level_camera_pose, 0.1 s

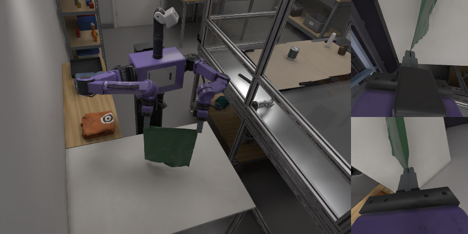R -82 996 930, -4 93 -38, -9 -38 -92, 2. L 199 975 898, -4 93 -38, 10 38 92, 2. Base. Camera 1329, 5 70 71, 100 -7 0
R480749482496593462491462408002 L550744475496593462510538592002 B500500500

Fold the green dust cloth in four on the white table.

R479749478496591458491458410000 L549744470496591458510542590000
